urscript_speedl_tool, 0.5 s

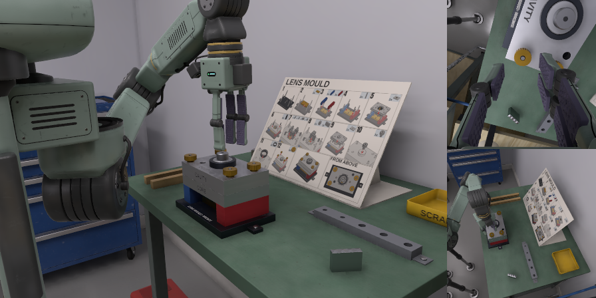R 3 150 688, 0 100 0, 59 0 81, 42. Base. Camera 1188, -1 24 97, 100 4 0

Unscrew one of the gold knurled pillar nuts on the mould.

speedl(in_tool([0.002, 0.004, 0.094, 0.00, 0.00, 0.05]), a=5)
rq_move(166)
set_base([0.000, 0.000, 0.000])
